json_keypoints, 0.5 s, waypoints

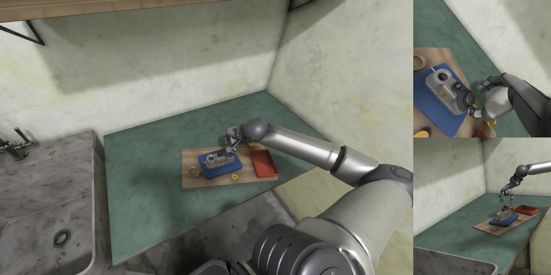R 440 -337 122, 0 0 -100, 99 -14 0, 40, tips 12 13 104, 20 65 105, 5 66 106, -9 34 55. Base. Head -30 48. Camera 119 -42 646, 58 -33 -74, -50 -87 0
{"arm": {"points": [439.5, -337.1, 242.0, 410.1, -333.0, 121.9, 469.0, -341.6, 122.0], "thumb": [12.4, 13.3, 104.4], "index": [19.9, 65.0, 105.5], "middle": [5.1, 65.8, 105.7], "ring": [-8.6, 33.7, 55.0]}, "base": [0.0, 0.0, 0.000], "head": [-0.524, 0.839]}

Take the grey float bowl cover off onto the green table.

{"arm": {"points": [442.3, -337.3, 240.2, 413.6, -332.5, 120.0, 472.0, -343.1, 120.3], "thumb": [12.5, 13.1, 104.4], "index": [19.9, 65.0, 105.4], "middle": [5.0, 66.3, 105.7], "ring": [-8.7, 33.8, 54.5]}, "base": [-0.1, -0.1, 0.000], "head": [-0.521, 0.839]}
